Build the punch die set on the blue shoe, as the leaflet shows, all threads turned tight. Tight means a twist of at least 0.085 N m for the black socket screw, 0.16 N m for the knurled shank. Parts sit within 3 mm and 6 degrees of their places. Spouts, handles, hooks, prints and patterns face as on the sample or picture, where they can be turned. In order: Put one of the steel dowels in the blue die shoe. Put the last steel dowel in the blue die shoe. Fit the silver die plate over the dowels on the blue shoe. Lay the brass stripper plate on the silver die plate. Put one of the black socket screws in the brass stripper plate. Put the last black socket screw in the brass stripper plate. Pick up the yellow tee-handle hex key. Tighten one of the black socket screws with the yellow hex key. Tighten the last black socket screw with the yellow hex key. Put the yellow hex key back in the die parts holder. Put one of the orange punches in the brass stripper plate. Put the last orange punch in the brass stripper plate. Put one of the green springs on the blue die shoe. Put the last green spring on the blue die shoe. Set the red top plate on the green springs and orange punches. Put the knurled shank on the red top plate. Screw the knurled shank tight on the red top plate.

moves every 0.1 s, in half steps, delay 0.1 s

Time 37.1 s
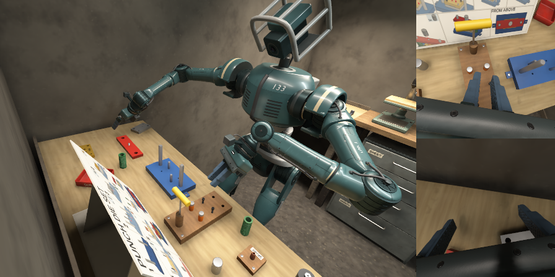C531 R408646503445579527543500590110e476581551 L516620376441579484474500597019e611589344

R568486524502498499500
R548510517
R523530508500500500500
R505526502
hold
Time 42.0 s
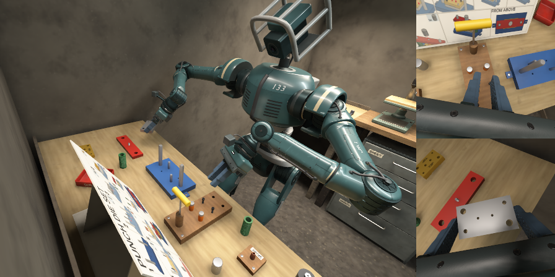C531 R447634479439579503505500600096e476580552 L516620376441579484474501597019e611589344

R556456415500470500500
R556456415500468500500
R557456416500468500500e469506424
R557454416498470501500
R557454416498470501500
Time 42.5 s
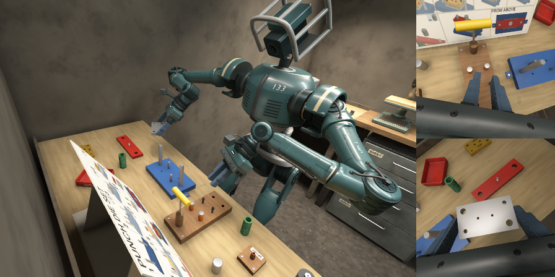C531 R463621454442580484473500596096e466585530 L516620376441579484474501597019e611589344

R557456416500468500500
R558456416498468501500e483482410
R558460416498468501500e486468413
R558476416498468501500e494478416
R556502419500470500500e499498425
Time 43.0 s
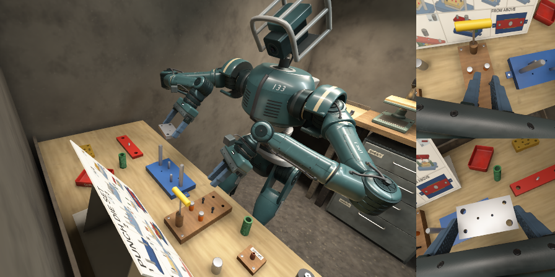C531 R477612434448579469449500586096e462582511 L516620376441579484474501597019e611589344

R541544442500478500500
R522578465498488501500
R510596487498494501500
R502594499
R499574503
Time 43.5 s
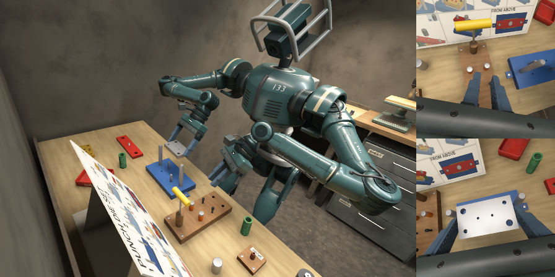C531 R486625420454579460435500576096e464588500 L516620376441579484474501597019e611589344

R499550503
R501524502
hold
hold
hold
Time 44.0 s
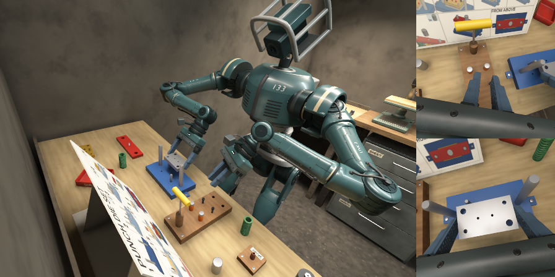C531 R486637420454579460435501576096e466595502 L516620376441579484474500597019e611589344

R488500492
R477504481499500503500
R474506478
R481504480e498494494
R488500487e497492497
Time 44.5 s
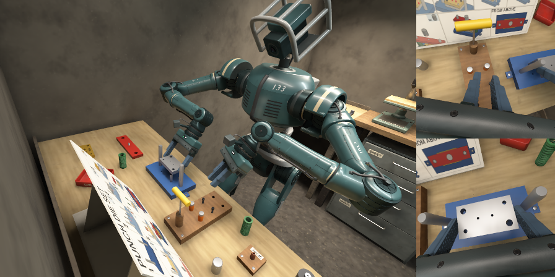C531 R481639416453579460435500576096e466594501 L516620376441579484474501597019e611589344

hold
hold
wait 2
R501504502
R501510502498500501500
R501512502
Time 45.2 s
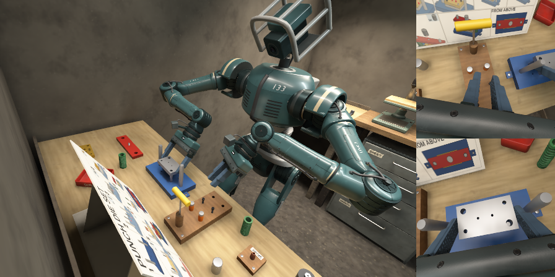C531 R481639415453579460435500576096e466594501 L516620376441579484474500597019e611589344

R500510500
R502506499
hold
hold
hold
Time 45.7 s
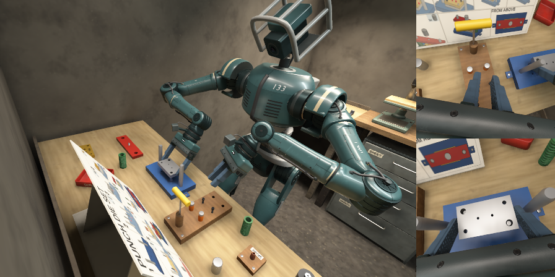C531 R481641415453578460435500576096e466595501 L516620376441579484474501597019e611589344

R500516500
R500530500
R500538500501500497500
R501538502
R501534502500500496500
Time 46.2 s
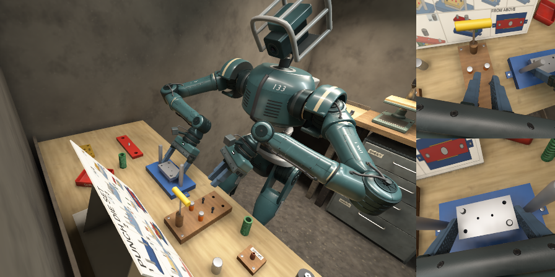C531 R481646415453579460435500576096e467597501 L516620376441579484474500597019e611589344

R501526502
R501510502499500498500
R501500502
R500496500498500501500
hold
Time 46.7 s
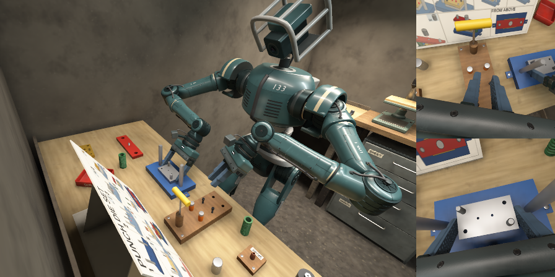C531 R481649415454579460435500576096e467599502 L516620376441579484474500597019e611589344

hold
hold
R500500500499500498510
R500500500499500498505
hold
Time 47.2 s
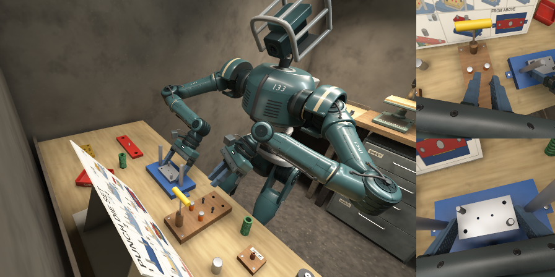C531 R481649415454579459435501576101e467599502 L516620376441579484474501597019e611589344

hold
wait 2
R500478500
R500454500e490474497
R500430500e487462495
R500414500
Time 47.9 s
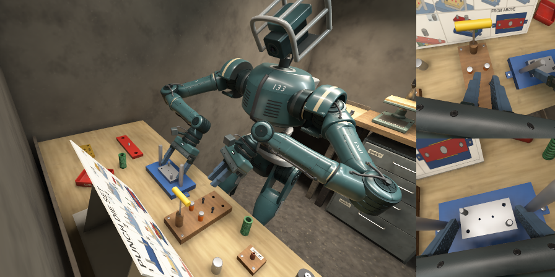C531 R481644415454579459435501576101e466596502 L516620376441579484474500597019e611589344

R500402500
R494400502500500500509
R473410509
R447426517500502500500
R422464525
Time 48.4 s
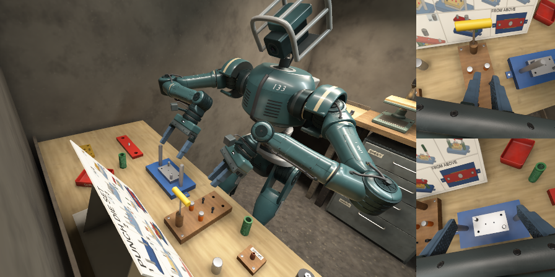C531 R479620416454579459434501575110e463585502 L516620376441579484474500597019e611589344

R407500527500502500500
R402524529e504496568
R403532531500504500500e506498562
R404534530e508500551
R404534530
